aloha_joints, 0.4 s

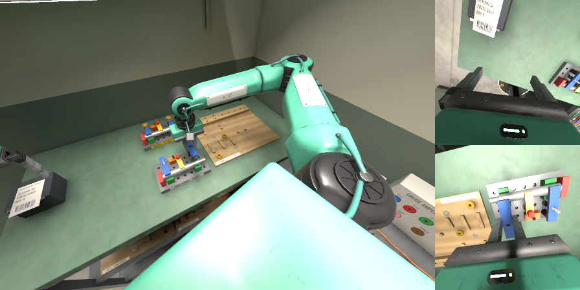R joints 97 52 -100 122 -89 84 81, 484 -215 984, 0 0 -100, 20 98 0, 23. L joints 98 48 -86 105 -82 98 -123, 566 238 1093, 0 0 -100, 0 -100 0, 110. Torso joints 645. Base. Head -40 48. Camera 116 -50 1434, 51 -43 -75, -64 -77 0
[1.716, 0.843, -1.503, 1.831, -1.432, 1.714, -2.140, 1.00, 1.685, 0.908, -1.739, 2.126, -1.558, 1.462, 1.410, 0.21, 0.645, 0.000, 0.000, 0.000, -0.695, 0.843]

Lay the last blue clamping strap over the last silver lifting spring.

[1.716, 0.843, -1.503, 1.831, -1.432, 1.714, -2.140, 1.00, 1.656, 0.906, -1.753, 2.124, -1.593, 1.440, 1.413, 0.00, 0.645, 0.000, 0.000, 0.000, -0.694, 0.843]
